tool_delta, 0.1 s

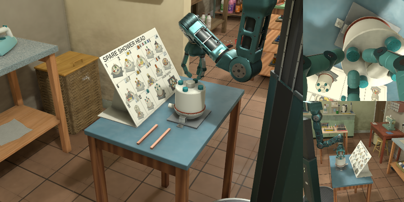R 172 582 1285, 0 100 0, -56 0 -83, 30, tips 0 -23 152, 20 12 152, -20 12 152. Base. Camera 766, -1 48 88, 100 2 0

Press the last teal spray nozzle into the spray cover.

R500500500500500500501t500500500i500500500m499500500 B500500500
